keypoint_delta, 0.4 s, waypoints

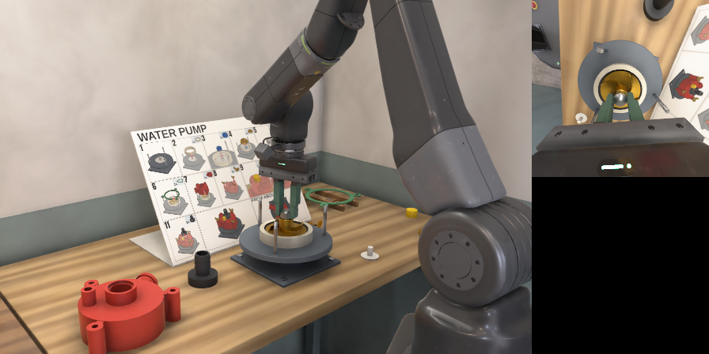R 48 367 1009, 0 100 1, -86 0 51, 23. Base. Camera 484, 0 28 96, 100 -1 0

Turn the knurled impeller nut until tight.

R500500500465500502535500497 B500500500
